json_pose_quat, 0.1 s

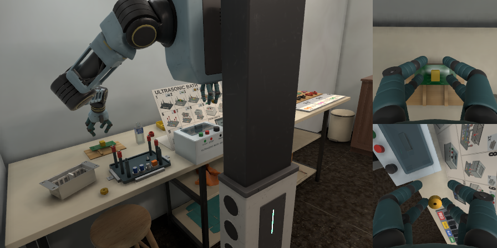R 329 -169 211, 0 0 -100, 96 -26 0, 40, tips 18 -28 131, 19 28 131, -19 19 133, -19 -19 133. L 625 287 96, 50 4 -86, 7 -100 0, 23, tips 18 20 131, 19 -20 131, -19 -29 132, -19 29 131. Base. Camera -492 453 453, 81 -48 -32, -53 -85 -7
{"right": {"position": [0.329, -0.169, 0.211], "rotation": [0.000, -0.795, -0.606, 0.001], "gripper": 0.040, "thumb": [0.018, -0.028, 0.131], "index": [0.019, 0.028, 0.131], "middle": [-0.019, 0.019, 0.133], "ring": [-0.019, -0.019, 0.133]}, "left": {"position": [0.625, 0.287, 0.096], "rotation": [0.011, -0.965, -0.035, -0.260], "gripper": 0.023, "thumb": [0.018, 0.020, 0.131], "index": [0.019, -0.020, 0.131], "middle": [-0.019, -0.029, 0.132], "ring": [-0.019, 0.029, 0.131]}, "base": [0.000, 0.000, 0.000]}

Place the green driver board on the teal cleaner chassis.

{"right": {"middle": [-0.019, 0.013, 0.132], "ring": [-0.019, -0.013, 0.132]}, "left": {"position": [0.625, 0.287, 0.080]}}
